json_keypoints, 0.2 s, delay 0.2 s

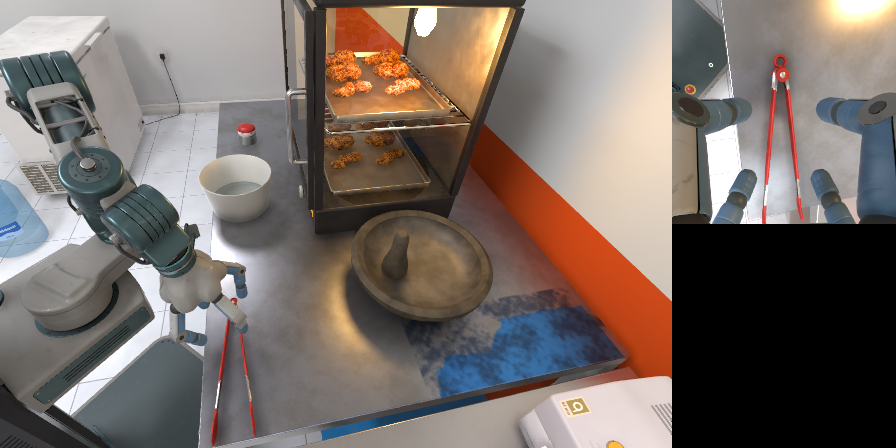R 188 -319 85, 16 -16 -97, -2 -99 16, 87, tips 0 -53 157, 53 0 157, 0 53 158, -54 0 158. Camera -7 -674 670, 62 37 -69, 54 -84 4
{"arm": {"points": [168.9, -299.7, 202.5, 188.6, -266.0, 77.0, 186.5, -371.7, 93.9], "thumb": [0.0, -52.9, 157.2], "index": [53.2, 0.0, 157.3], "middle": [0.0, 53.2, 157.7], "ring": [-53.7, 0.0, 157.7]}}

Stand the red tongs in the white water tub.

{"arm": {"points": [176.1, -306.6, 149.6, 195.6, -279.9, 25.3, 193.8, -371.6, 39.9], "thumb": [0.0, -45.3, 157.2], "index": [45.8, 0.0, 157.3], "middle": [0.0, 45.8, 157.7], "ring": [-46.3, 0.0, 157.7]}}
